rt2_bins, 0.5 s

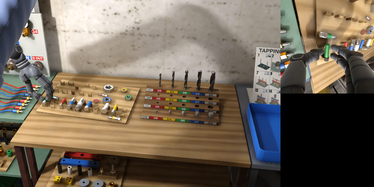R 566 -713 48, -42 -26 -87, -69 -53 49, 21, tips 0 -23 177, 15 21 178, -15 21 179. Base. Camera -827 -118 967, 64 -56 -53, -66 -76 1

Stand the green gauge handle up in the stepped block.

0 127 127 125 128 128 128 220 128 128 128 128 128 128 128 128 128 128 128 128
